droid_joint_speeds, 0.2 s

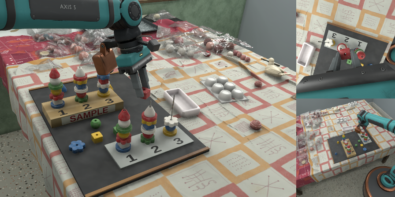R joints -30 -3 105 -20 74 -99, 598 220 206, 23 -25 -94, -73 -69 0, 29. Camera 337 -487 636, 31 80 -52, 94 -33 7

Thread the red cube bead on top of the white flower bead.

[0.06, 0.34, -0.38, -0.02, 0.27, 0.63, 0.82]
